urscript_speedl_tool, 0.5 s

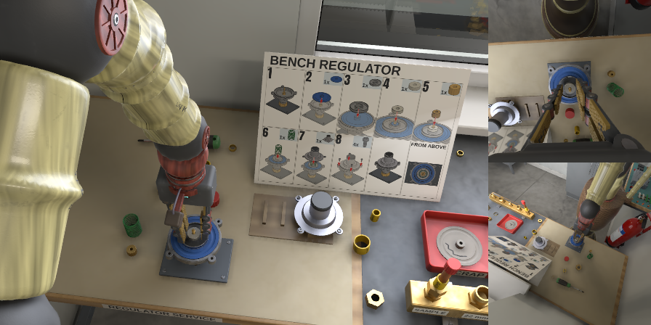R -91 833 488, 0 100 0, -99 0 13, 30. Camera 950, 0 79 61, 100 -1 0

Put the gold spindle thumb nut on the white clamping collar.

speedl(in_tool([-0.002, 0.000, -0.029, 0.00, 0.00, 0.00]), a=5)
rq_move(185)
